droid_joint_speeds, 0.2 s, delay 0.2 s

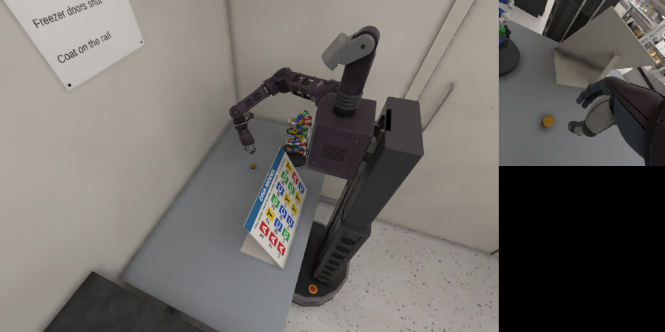R joints 79 39 -110 79 125 -73 -114, 429 -152 906, 0 0 -100, -78 63 0, 33, tips 12 17 104, 19 62 105, 5 62 105, -9 34 55, -18 32 50. Torso joints 757. Base. Camera 71 612 1752, 28 -59 -76, -92 -38 -5

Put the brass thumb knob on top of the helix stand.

[-0.22, -0.13, -0.01, -0.28, -0.02, 0.07, -0.23, 0.59, 0.000, 0.000, 0.000, 0.000, 0.000, 0.000, 0.000, 0.000, 0.000, 0.000, 0.000, 0.000, 0.000, 0.000, 0.000, 0.002, 0.000, 0.000, 0.00]
